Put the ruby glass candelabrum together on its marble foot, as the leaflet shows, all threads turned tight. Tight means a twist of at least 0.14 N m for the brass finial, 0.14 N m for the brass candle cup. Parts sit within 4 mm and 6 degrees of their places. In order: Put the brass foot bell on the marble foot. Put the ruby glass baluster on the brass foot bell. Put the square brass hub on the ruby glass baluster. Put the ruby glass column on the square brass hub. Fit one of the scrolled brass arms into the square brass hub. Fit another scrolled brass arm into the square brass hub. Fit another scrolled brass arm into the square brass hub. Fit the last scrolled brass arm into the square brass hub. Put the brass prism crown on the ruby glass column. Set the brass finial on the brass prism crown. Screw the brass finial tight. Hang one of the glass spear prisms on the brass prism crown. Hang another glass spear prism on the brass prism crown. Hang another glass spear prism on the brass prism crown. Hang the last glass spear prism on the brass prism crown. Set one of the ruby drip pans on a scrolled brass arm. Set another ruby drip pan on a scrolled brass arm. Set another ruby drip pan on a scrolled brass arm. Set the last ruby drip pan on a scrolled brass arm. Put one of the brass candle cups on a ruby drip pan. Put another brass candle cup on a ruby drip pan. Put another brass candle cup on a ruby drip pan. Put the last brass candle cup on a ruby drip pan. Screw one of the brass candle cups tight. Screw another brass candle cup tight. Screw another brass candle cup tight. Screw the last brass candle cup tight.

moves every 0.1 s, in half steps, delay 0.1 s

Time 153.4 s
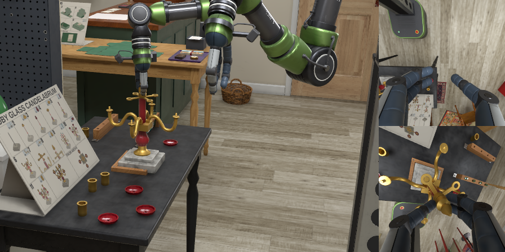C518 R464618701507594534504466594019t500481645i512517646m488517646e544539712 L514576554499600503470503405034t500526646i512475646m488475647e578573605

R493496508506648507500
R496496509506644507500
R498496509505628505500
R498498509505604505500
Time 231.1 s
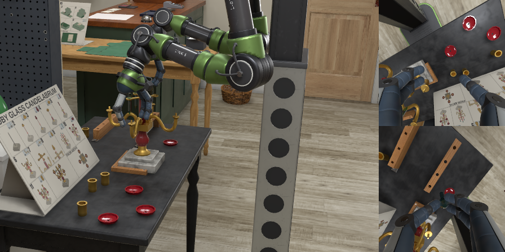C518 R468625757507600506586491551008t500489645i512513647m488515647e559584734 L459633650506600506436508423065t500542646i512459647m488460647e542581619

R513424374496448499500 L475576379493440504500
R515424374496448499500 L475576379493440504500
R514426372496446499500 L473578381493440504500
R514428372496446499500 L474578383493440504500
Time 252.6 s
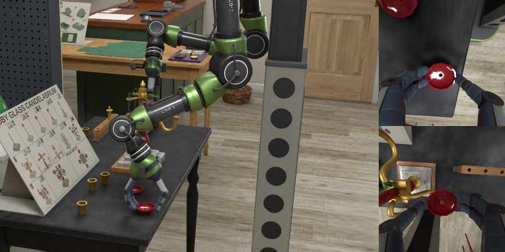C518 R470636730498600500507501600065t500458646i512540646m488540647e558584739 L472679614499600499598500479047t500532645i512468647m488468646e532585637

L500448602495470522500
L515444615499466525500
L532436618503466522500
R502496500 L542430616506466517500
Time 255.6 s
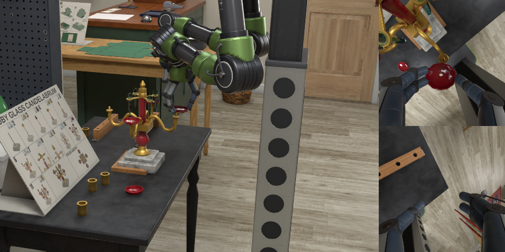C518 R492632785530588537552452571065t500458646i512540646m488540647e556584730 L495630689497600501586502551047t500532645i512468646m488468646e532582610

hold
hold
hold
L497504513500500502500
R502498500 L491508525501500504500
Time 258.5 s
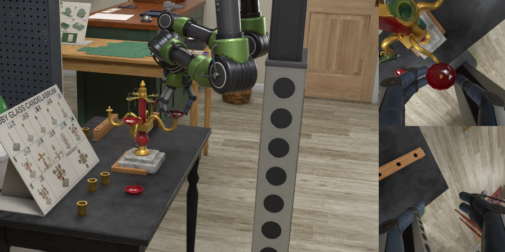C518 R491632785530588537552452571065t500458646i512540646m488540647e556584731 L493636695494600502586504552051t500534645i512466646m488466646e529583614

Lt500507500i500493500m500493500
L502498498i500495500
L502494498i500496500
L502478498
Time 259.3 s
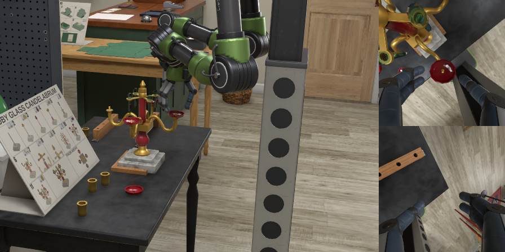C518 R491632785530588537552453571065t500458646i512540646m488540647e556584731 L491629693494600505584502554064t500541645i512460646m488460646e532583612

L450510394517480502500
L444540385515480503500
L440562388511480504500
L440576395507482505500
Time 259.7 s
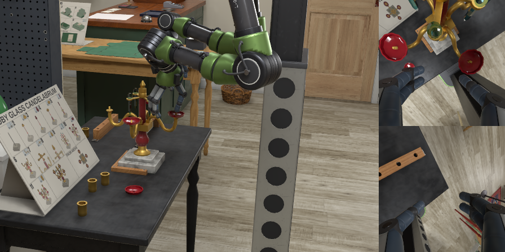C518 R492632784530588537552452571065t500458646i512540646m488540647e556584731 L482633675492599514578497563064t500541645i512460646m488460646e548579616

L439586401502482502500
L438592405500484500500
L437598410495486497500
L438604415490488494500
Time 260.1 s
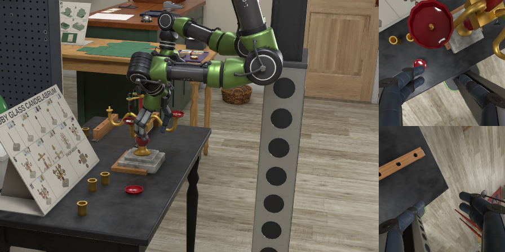C518 R492632785530588537552453571065t500458646i512540646m488540647e556584731 L472647660491598515571496570064t500541645i512460646m488460646e549580630

L442610425485490489500
L450612441481494488500
L462610457477498487500
L476594475479500490500
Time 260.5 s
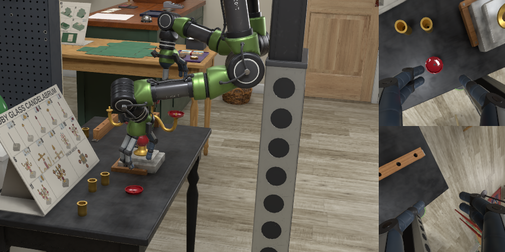C518 R491632785530588537552453571065t500458646i512540646m488540647e556584731 L463666649497600506568497573064t500541645i512460646m488460646e535584634

L489572486
L497544495
hold
hold
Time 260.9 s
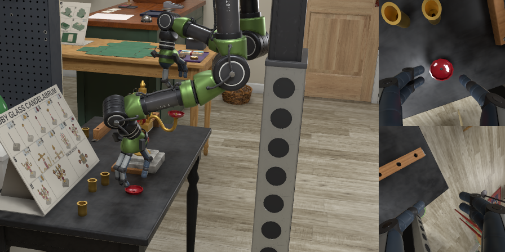C518 R491632785530588537552452571065t500458646i512540646m488540647e556584731 L462675647500600500568500573064t500541645i512460646m488460646e529585633

hold
hold
L500516500
L500532498
L502542498
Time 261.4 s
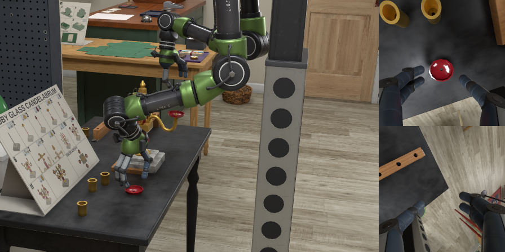C518 R491632785530588537552452571065t500458646i512540646m488540647e556584731 L462677647500600500568500573064t500541645i512460646m488460646e528586633

L502538498
L502526500
hold
hold
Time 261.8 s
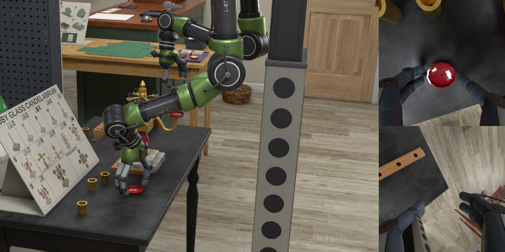C518 R491632785530588537552452571065t500458646i512540646m488540647e556584731 L462683647500600500568500573064t500541645i512460646m488460646e526586633

hold
hold
Lt500492500i500508500m500508500
Lt500488500i500512500m500512500
Li500512500
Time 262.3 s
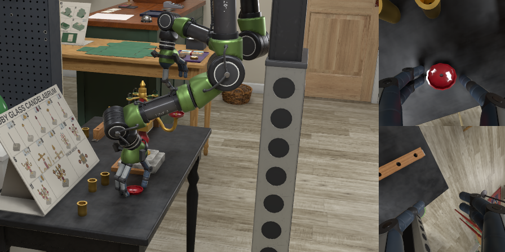C518 R491632785530588537552452571065t500458646i512540646m488540647e556584731 L462683647500600500568500573058t500538645i512462647m488463646e526586633

Lt500497500i500503500m500503500
Lt500494499i500503499m500504499
Lt500490498i500506499m500506499
L500488500
L498466500500498498500t500489498i500508499m500508499
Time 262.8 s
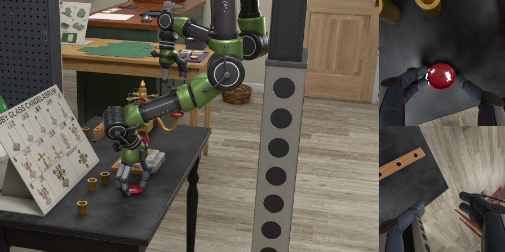C518 R491632785530588537552452571065t500458646i512540646m488540647e556584731 L462683647500600500568500573048t500533645i512467647m488467647e526586633

L485442507499492494500t500490498m500509498
L461422519499482488500
L434414533498472484500
L412414544498466482500
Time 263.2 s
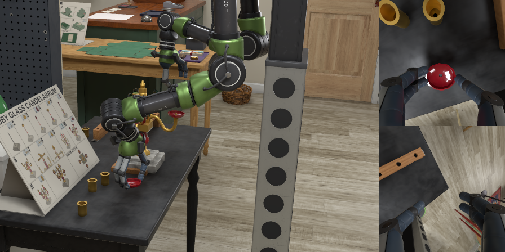C518 R492632785530588537552452571065t500458646i512540646m488540647e556584731 L458673649504600500564498577047t500532645i512468647m488468646e524586633

L406416558498466482500
L411416571501470485500
L430412583500476492500
L453410594
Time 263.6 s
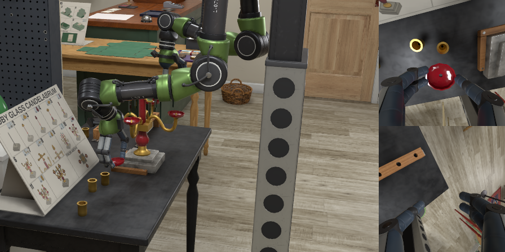C518 R491632785530588537552452571065t500458646i512540646m488540647e556584731 L443660658513599500548494588047t500532645i512468647m488468646e510586634

L476408604502492502500
L494408610503498505500
L503412614502502508500
L510416617500506510500
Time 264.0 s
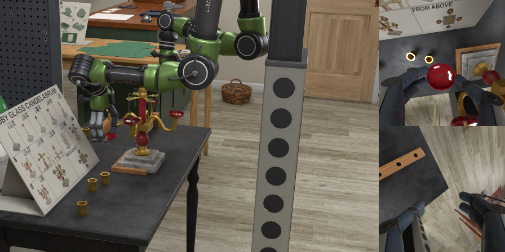C518 R491632785530588537552452571065t500458646i512540646m488540647e556584731 L439644675512599501544494590047t500532645i512468647m488468646e507586636

L514426618500510510500
L516438619500512510500
L514454608500512508500
L509470588500510508500
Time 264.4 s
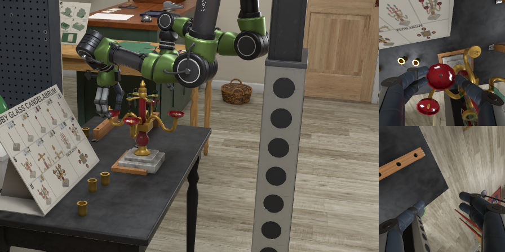C518 R491632785530588537552452571065t500458646i512540647m488540647e556584731 L440633695506600499549497587047t500532645i512468647m488468646e503585640

L507484558
L505492530
hold
hold
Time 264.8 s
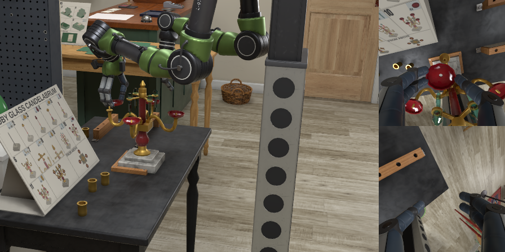C518 R491632785530588537552452571065t500458646i512540647m488540647e556584731 L441630705503600499552499586047t500532645i512468647m488468646e501585643

hold
L490504508502502502500
L479508517
L470510523503500503500
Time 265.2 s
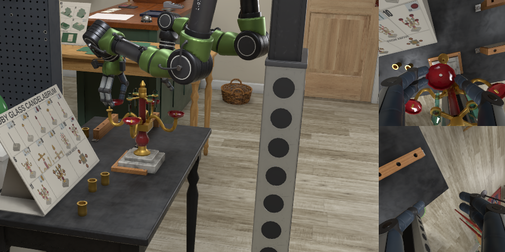C518 R491632785530588537552452571065t500458646i512540646m488540647e556584731 L440630705503600499552499585047t500532645i512468647m488468646e500585644

L472510523
L481506515
L491502506
hold
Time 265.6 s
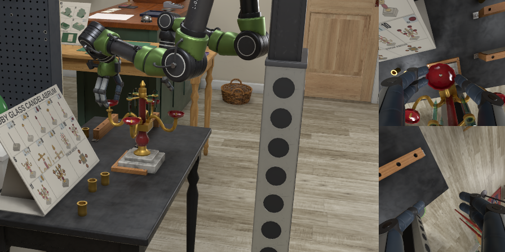C518 R491632785530588537552452571065t500458646i512540647m488540647e556584731 L436632709502600500552499585047t500532645i512468647m488468646e497584646

hold
hold
hold
L502502500
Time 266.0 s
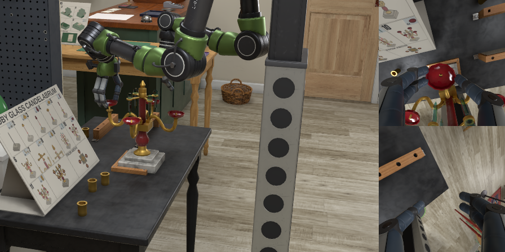C518 R491632785530588537552452571065t500458646i512540646m488540647e556584731 L436632709502600500552499585047t500532645i512468647m488468646e497584646

L502506500
L502510500
L502514500
L502516500
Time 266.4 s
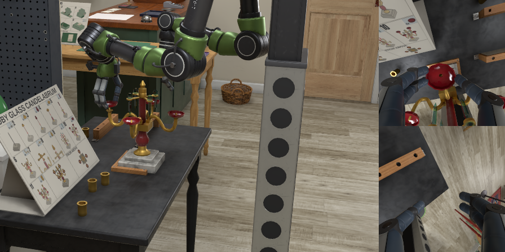C518 R491632785530588537552452571065t500458646i512540646m488540647e556584731 L436633709502600500552499585047t500532645i512468647m488468646e497584646

L502518498
hold
hold
L502502500
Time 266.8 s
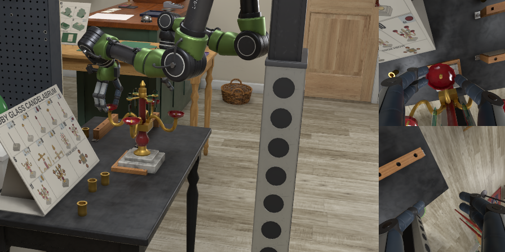C518 R491632785530588537552452571065t500458646i512540646m488540647e556584731 L436636709502600500552499585047t500532645i512468647m488468646e497584646

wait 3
L502498498t500495499i500504499m500504499
L502496498t500499500i500501500m500500501
Lt500502500i500498500m500499500
Lt500503500i500497500m500497500
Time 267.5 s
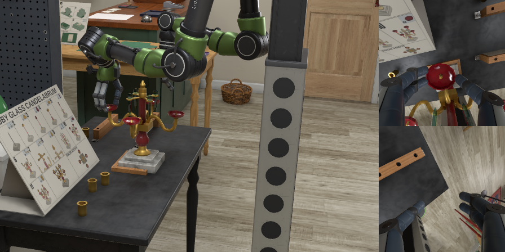C518 R491632785530588537552452571065t500458646i512540646m488540647e556584731 L436636709502600500552499585050t500533645i512466647m488466647e497584646

L502498500t500504500i500496500m500497500
Lt500508500i500493500m500493500
Lt500506500i500495500m500495500
L502494500m500496500
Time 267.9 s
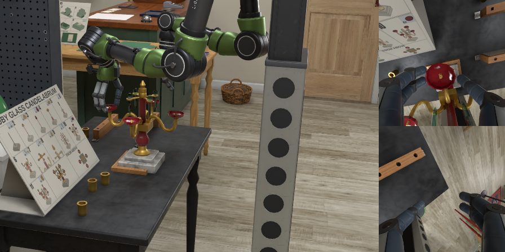C518 R491632785530588537552452571065t500458646i512540646m488540647e556584731 L436636709502600500552499585062t500540645i512461647m488461647e497584646

L502480500t500502500
L501464496i500499500
L502450481502490500500
L501448461503478497500
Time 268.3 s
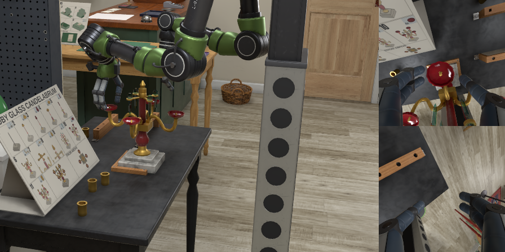C518 R491632785530588537552452571065t500458646i512540646m488540647e556584731 L436631709502600501551498586065t500542645i512460647m488460647e497584645

L504466427505464497500
L504494399505454495500
L505526382503450495500
L505550382502450498500
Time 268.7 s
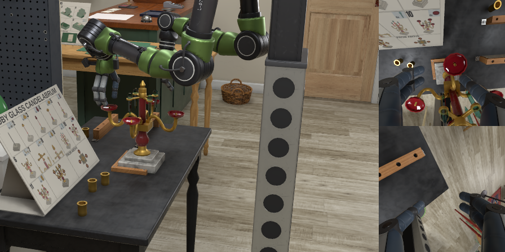C518 R491632785530588537552453571065t500458646i512540646m488540647e556584731 L436628695504600504530495595065t500542645i512460647m488460647e505586638

L504572390498454500500
L505586401494456501500
L504596409492456502500
L506602415492458502500
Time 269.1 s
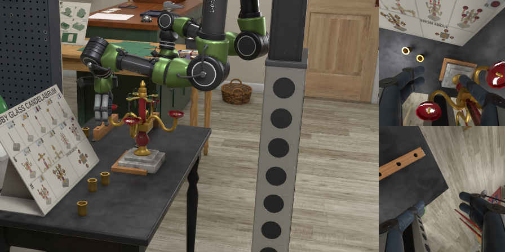C518 R491632785530588537552452571065t500458646i512540646m488540647e556584731 L436641678503600504504496600065t500542645i512460647m488460647e516586633

L507606421493458504500
L508610426493460504500
L507606439495462505500
L506600452497468505500
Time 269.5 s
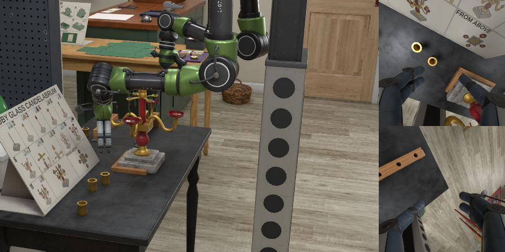C518 R491632785530588537552452571065t500458646i512540646m488540647e556584731 L437659665502600501481499598065t500542645i512460647m488460647e522586632

L503582469497478505500
L502564483498488502500
L503538493498494502500
hold
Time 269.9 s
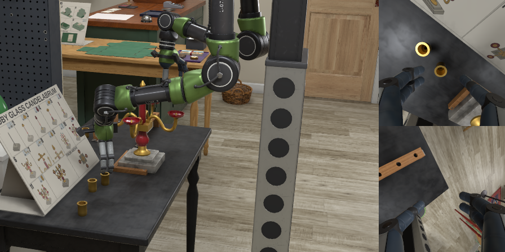C518 R491632785530588537552452571065t500458646i512540646m488540647e556584731 L437671661501600500471500596065t500542645i512460647m488460647e522586632

L502504500
hold
hold
hold
L502518502t500496500i500504500m500504500
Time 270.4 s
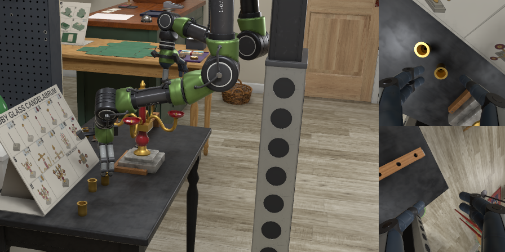C518 R491632785530588537552452571065t500458646i512540646m488540647e556584731 L437672661500600500470500596065t500542645i512460647m488460647e523586632

L504534501t500488500i500512500m500512500
L504546501t500488500m500512500
L502540500t500499500i500501500m500501500
L502528500t500495499i500504499m500504499
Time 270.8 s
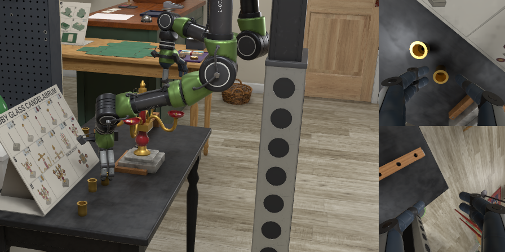C518 R491632785530588537552452571065t500458646i512540646m488540647e556584731 L438678661500600500470500596045t500532645i512469647m488469647e520586633

Lt500499500i500501500m500502500
Lt500493499i500506499m500506499
Lt500492499i500507499m500507499
Lt500499500i500501500m500501500
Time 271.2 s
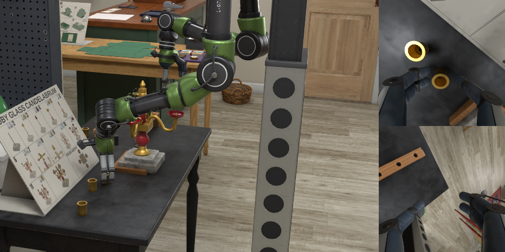C518 R491632785530588537552452571065t500458646i512540646m488540647e556584731 L438680661500600500470500596038t500527645i512472646m488473646e519586633

Lt500497500i500503500m500503500
Lt500495501i500506501m500506501
Lt500490501i500511501m500511501
Lt500490500i500511500m500511500
Lt500497499i500503499m500503499
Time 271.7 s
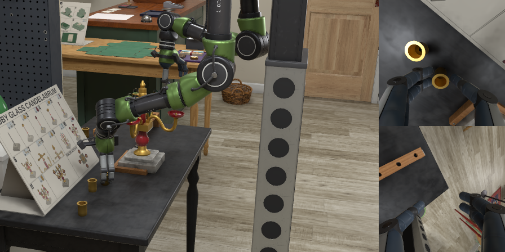C518 R491632785530588537552452571065t500458646i512540647m488540647e556584731 L438680661500600500470500596023t500520646i512480647m488480647e519586633

Lt500492497i500506498m500506498
Lt500486494i500510496m500510496
Lt500483493i500513495m500512495
Lt500485494m500512495
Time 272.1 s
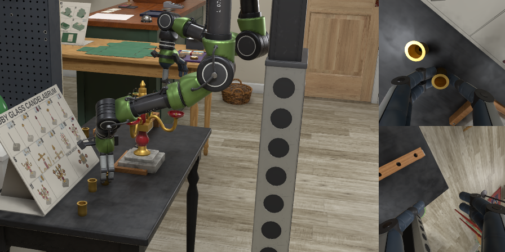C518 R491632785530588537552452571065t500458646i512540646m488540647e556584731 L438680661500600500470500596017t500517644i512482646m488483646e519586633

L502486500i500514495m500513495
L502466500
L501436506498502500500
L501408514496502501500
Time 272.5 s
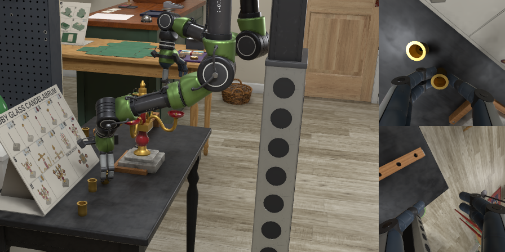C518 R491632785530588537552452571065t500458646i512540646m488540647e556584731 L438677661500600500471500596017t500516644i512482646m488483646e521586632

L501386524494502501500
L501372533495502503500
L504368538495502503500
L508366543496502501500
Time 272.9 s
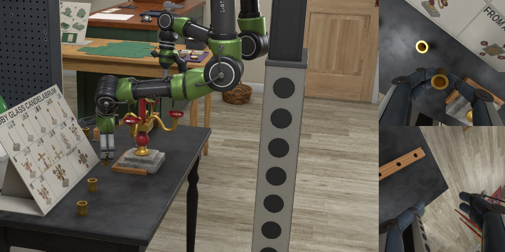C518 R491632785530588537552452571065t500458646i512540646m488540647e556584731 L437659665498600497472503596016t500516644i512482646m488483646e526586631

L516368546496504499500
L527370547
L543376548497506497500
L562384550498506492500
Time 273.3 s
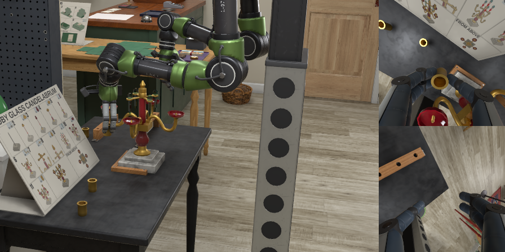C518 R491632785530588537552452571065t500458646i512540646m488540647e556584731 L440637673498600495474505596016t500516644i512482646m488483646e527586629

L577392551500508490500
L591402549500508490500
L601414549498510490500
L611426549498510492500
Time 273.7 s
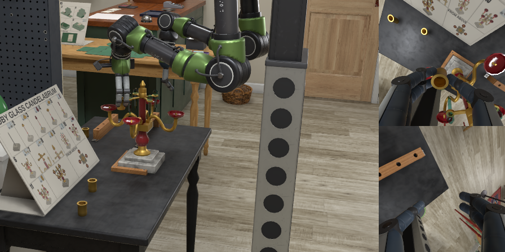C518 R491632785530588537552452571065t500458646i512540646m488540647e556584731 L452619681502600494478506597016t500516644i512482646m488483646e528585626

L620448549499512494500
L625474548500514500500
L628508543503516503500
L627538535506518507500
